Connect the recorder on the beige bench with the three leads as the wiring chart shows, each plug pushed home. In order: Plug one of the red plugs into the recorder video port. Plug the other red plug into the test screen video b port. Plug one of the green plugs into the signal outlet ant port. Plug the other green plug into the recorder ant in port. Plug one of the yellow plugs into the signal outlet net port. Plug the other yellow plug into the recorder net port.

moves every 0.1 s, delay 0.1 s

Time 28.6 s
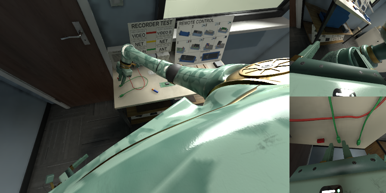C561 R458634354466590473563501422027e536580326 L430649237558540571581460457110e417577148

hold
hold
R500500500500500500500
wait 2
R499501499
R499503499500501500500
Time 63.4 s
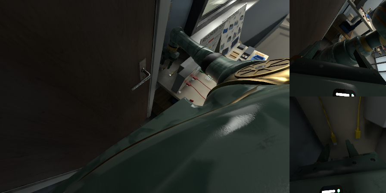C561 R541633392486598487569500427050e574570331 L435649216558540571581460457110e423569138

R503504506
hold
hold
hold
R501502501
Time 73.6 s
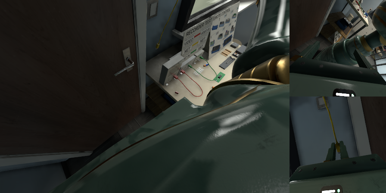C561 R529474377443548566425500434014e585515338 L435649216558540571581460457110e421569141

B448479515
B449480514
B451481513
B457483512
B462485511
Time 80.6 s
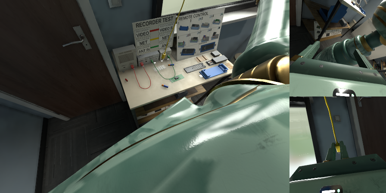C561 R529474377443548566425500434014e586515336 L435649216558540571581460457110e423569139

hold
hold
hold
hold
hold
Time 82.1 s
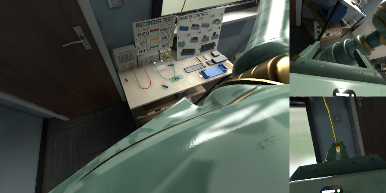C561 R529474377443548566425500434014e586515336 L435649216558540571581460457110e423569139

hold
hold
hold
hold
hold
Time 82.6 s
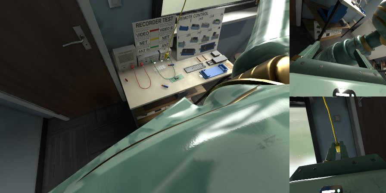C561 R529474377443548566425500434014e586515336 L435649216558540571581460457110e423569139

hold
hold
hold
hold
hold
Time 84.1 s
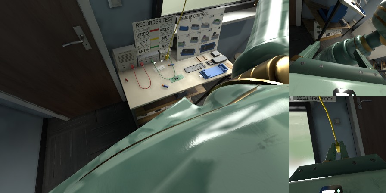C561 R523480375446553566423501437014e586516337 L435649216558540571581460457110e423569139

R467524488495503496500
R461524485495503496500
R457523483495503497500
R454523482495503497500e469493510
R454523482494503496500
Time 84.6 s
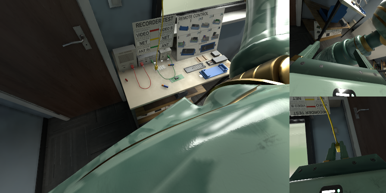C561 R502494367455562564419500442014e577513340 L435649216558540571581460457110e423569139

R455524483494503496500
R458523484495503497500
R462523485495503497500
R467522487495503497500e470498503
R472522489495503497500
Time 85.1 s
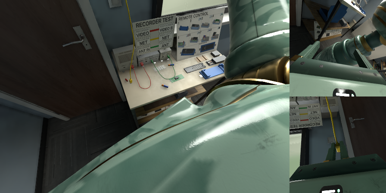C561 R478507359464572560415501448014e558507343 L435649216558540571581460457110e424569139

R477522490495503498500
R483518492495502498500
R487512495497501499500
R493506497498501499500
hold
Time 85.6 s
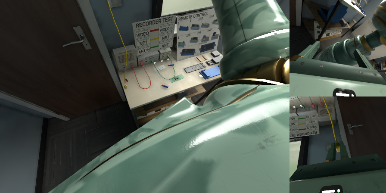C561 R468517355469578555413500451014e546507344 L435649216558540571581460457110e424569139

hold
hold
hold
R500500500
hold
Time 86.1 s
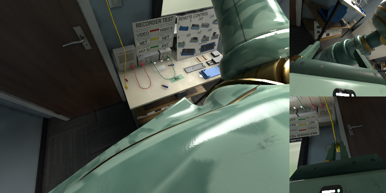C561 R468517354470578555412500452014e546507344 L435649216558540571581460457110e424569139

hold
hold
hold
hold
hold
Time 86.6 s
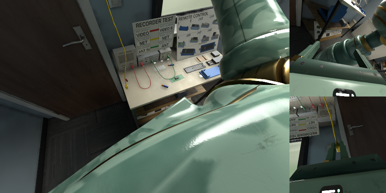C561 R468517355470578555412500452014e546507344 L435649216558540571581460457110e424569139

hold
hold
hold
R500510500
R500521500
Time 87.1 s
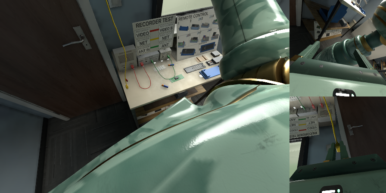C561 R468518355470578555412500452014e546507344 L435649216558540571581460457110e424569139

R501525500
R502525501e503520504
R511522506496502499500e510518504
R521520514492505497500
R529522520490508496500
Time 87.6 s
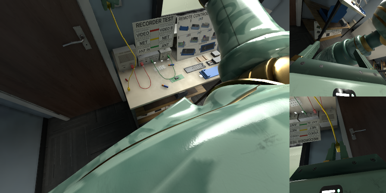C561 R471531357472580552411499454014e549515346 L435649216558540571581460457110e424569139

R534526522488509495500
R536527523487509494500
R536526524488509494500
R534526524489509496500e521515498
R534526524491508497500e521516497
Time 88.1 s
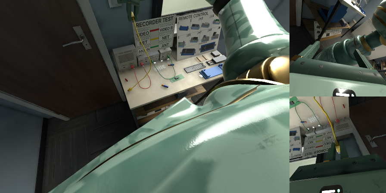C561 R490545369488592536405499469014e562520346 L435649216558540571581460457110e423569139

R534527524494506497500e521517496
R533527525497506498500
R532527525498506499500
R532527525499505500500
R533527525499505500500
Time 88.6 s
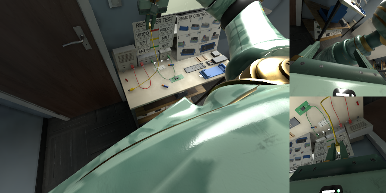C561 R508561383495596528402500481014e574530343 L435649216558540571581460457110e424569139

R533527525499505500500
R532527525499505500500
R531527525500505500500
R531527524500505500500
R532528524499505500500
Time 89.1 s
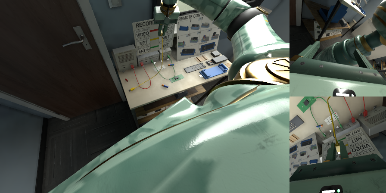C561 R526577397497597526400500491014e583537339 L435649216558540571581460457110e424569139

R530529523499504500500
R528533522499502499500
R520538516499498499500
R512544509499494500500
R506548504498491500500
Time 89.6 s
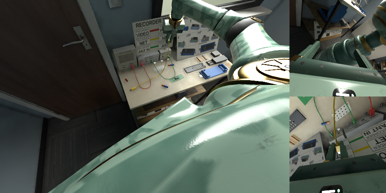C561 R541596408499597523400501492014e585542337 L435649216558540571581460457110e423569139

R503548501498489500500
R502548500499488499500
R500548499499489499500
R499544500499490500500
R499540501499491500500
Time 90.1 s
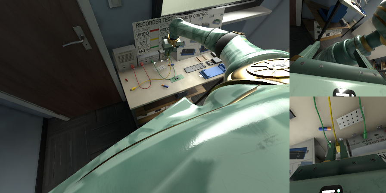C561 R543623408496598518404501473014e581553337 L435649216558540571581460457110e423569139

R498529501499494500500
R497517501500496500500
R497508500500498500500
hold
hold
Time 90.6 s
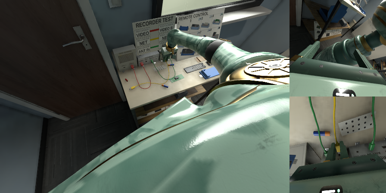C561 R543634409495598517407501464014e574559337 L435649216558540571581460457110e423569139

R500499500
hold
hold
hold
R500500502
R500499503
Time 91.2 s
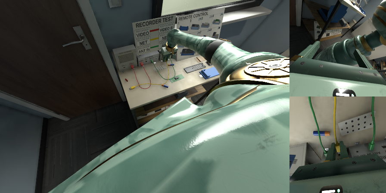C561 R543634409495598517407501464014e574559337 L435649216558540571581460457110e423569139

R499499504
R498499504
R498500504
R498500505
R498499505
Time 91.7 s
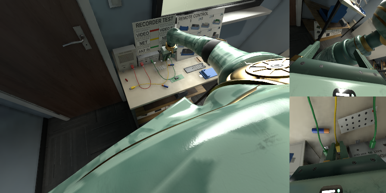C561 R542634412495599516407501464015e571559338 L435649216558540571581460457110e424569139

R498499505
R498499506
R497500507
R497500508
R497500509
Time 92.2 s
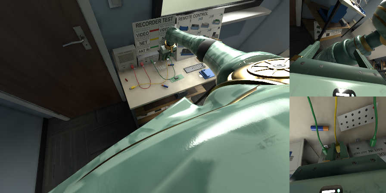C561 R541634414495599515407501464014e566559340 L435649216558540571581460457110e423569139

R496500510
R496500510
R500501501500500500500
R500500501502500501500
hold
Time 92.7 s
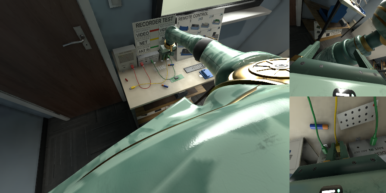C561 R541634414495599514407501464014e562559340 L435649216558540571581460457110e424569139

hold
hold
hold
R499499500
R500499499502500500500
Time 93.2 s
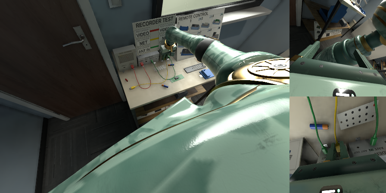C561 R541634414495599515407501464014e564559340 L435649216558540571581460457110e423569139

R500499498
hold
hold
R500499499500500500500
hold
hold
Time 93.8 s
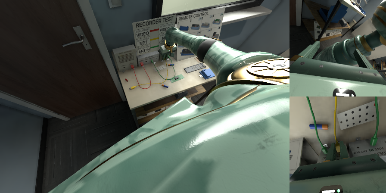C561 R541634414495598517407502464014e566559339 L435649216558540571581460457110e423569139

hold
R500499499
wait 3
R500499499500500500512
hold
hold
R501493498
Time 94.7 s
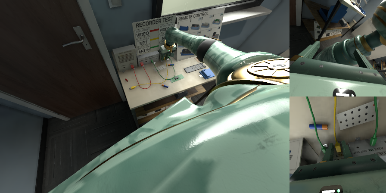C561 R541634414495598517407502465026e566559339 L435649216558540571581460457110e424569139

R501482495500499501500
R492479485500492502500
R479485473501482503500
R469493466501475504500
R465498464501472505503
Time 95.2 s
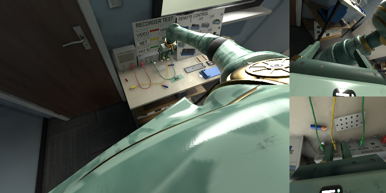C561 R537627407491598517412500452026e577557337 L435649216558540571581460457110e423569139

R464501463502472505500
R463502462502471505500
R463502462501471505500
R463502462501471505500
R464501462502471505500
